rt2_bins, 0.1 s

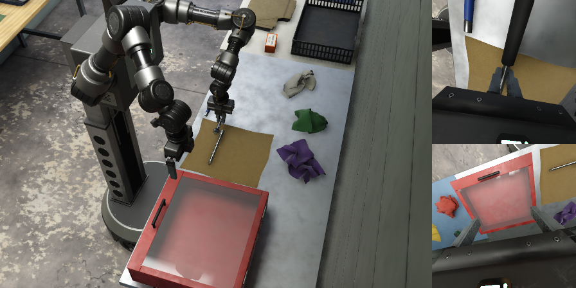R 485 -406 414, 0 0 -100, 0 100 0, 110. L 421 101 66, -1 0 -100, 100 7 -1, 13. Base. Camera 928 -1167 1545, -25 59 -77, 93 36 -3

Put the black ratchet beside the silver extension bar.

0 128 128 128 128 128 128 0 127 110 128 128 128 127 240 128 128 128
